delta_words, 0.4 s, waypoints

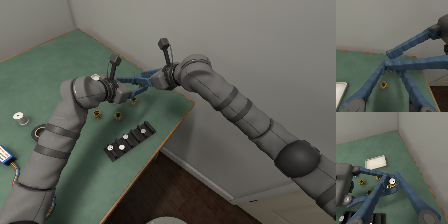R -17 455 457, -58 64 50, 65 0 76, 17. L -18 485 450, 57 47 67, 76 0 -65, 23. Camera 601, 14 81 56, 98 -17 0

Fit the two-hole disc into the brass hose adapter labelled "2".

R down 3 near 1 close 2 L right 0 close 8
